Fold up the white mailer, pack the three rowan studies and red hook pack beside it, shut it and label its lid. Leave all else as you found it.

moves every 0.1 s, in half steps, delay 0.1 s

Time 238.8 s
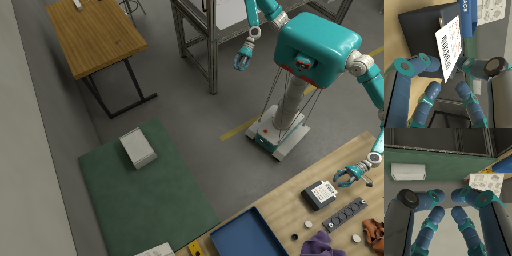C559 R544762511455564437521439423015t500486623i514500623m500515623r485500623e564688603 L666826351415529455511428432030t500522623i521500623m500479623r478500623e746793436

L475512486510494509500
L475504486503498503500
L474504488
L482502491
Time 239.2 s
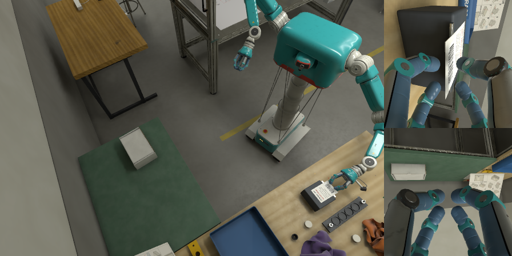C559 R544762510455564437521439423015t500486623i514500623m500515623r485500623e564688603 L661828348415528455516432428030t500522623i521500623m500479623r478500623e739795434

L493498496
hold
hold
hold
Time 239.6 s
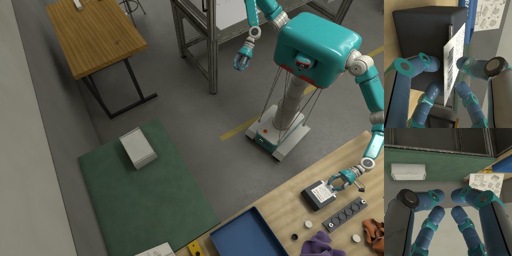C559 R544762510455564437521439423015t500486623i514500623m500515623r485500623e564688603 L660828347415528455516432428030t500522623i521500623m500479623r478500623e738795433

hold
Lt500495500i496500500m500505500r504500500
hold
Lt500495500i495500500r504500500
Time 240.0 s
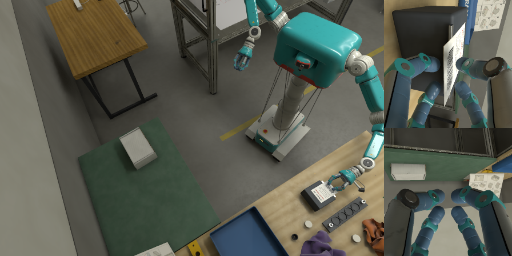C559 R544762510455564437521439423015t500486623i514500623m500515623r485500623e564688603 L660829347415528455516432428024t500519623i519500623m500481623r480500623e738795433

Lt500495500i495500500m500505500r505500500
Lt500495500i495500500m500505500r505500500
Lt500495500i495500500m500505500
Lt500495500i495500500m500505500r505500500
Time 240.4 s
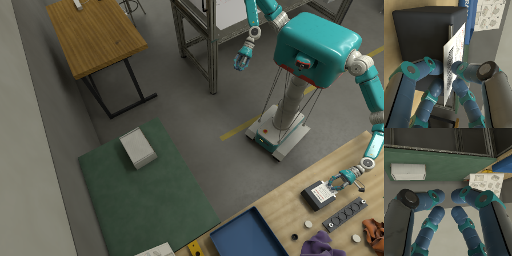C559 R544762510455564437521439423015t500486623i514500623m500515623r485500623e564688603 L660829347415528455516432428014t500513623i514500623m500486623r485500623e738795433

Lt500495500i495500500m500505500r505500500
Lt500495500i495500500m500505500r505500500
Lt500495500i495500500m500506500r505500500
Lt500498500i494500500m500506500r505500500
